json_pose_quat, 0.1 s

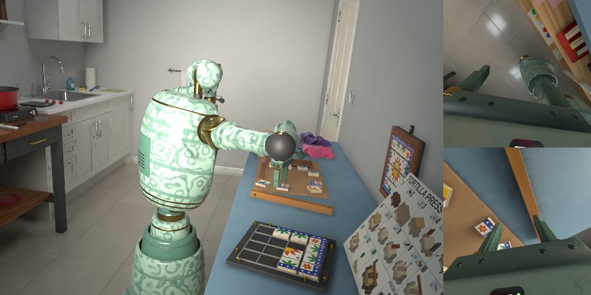R 349 -324 71, 0 -1 -100, -86 -51 0, 66. L 320 339 166, 0 0 -100, 0 -100 0, 110. Base. Camera -489 -1419 569, 44 86 -26, 90 -44 7
{"right": {"position": [0.349, -0.324, 0.071], "rotation": [0.005, 0.870, -0.493, 0.005], "gripper": 0.066}, "left": {"position": [0.320, 0.339, 0.166], "rotation": [0.001, -1.000, -0.001, -0.001], "gripper": 0.110}, "base": [0.000, 0.000, 0.000]}

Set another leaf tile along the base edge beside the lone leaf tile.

{"right": {"position": [0.354, -0.271, 0.068], "rotation": [-0.003, 0.865, -0.501, 0.002]}, "left": {"position": [0.320, 0.340, 0.166], "rotation": [0.000, -1.000, -0.001, -0.001]}}
